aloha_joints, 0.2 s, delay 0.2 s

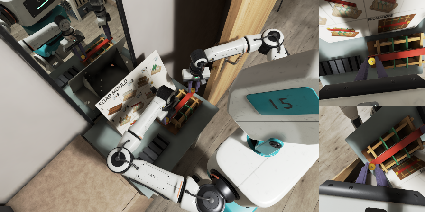R joints 104 30 -104 96 -78 82 -83, 472 -122 948, 0 0 -100, 56 83 0, 26. L joints 91 32 -88 106 -88 93 84, 426 106 944, 0 0 -100, 18 -98 0, 25. Torso joints 356. Base. Camera 114 339 1856, 39 -25 -89, -62 -78 -5
[1.595, 0.557, -1.529, 1.848, -1.539, 1.618, 1.471, 0.20, 1.817, 0.521, -1.816, 1.668, -1.368, 1.435, -1.446, 0.21, 0.356, 0.000, 0.000, 0.000]

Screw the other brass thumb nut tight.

[1.581, 0.558, -1.510, 1.849, -1.546, 1.629, 0.548, 0.15, 1.859, 0.512, -1.871, 1.667, -1.331, 1.397, -0.539, 0.14, 0.356, 0.000, 0.000, 0.000]
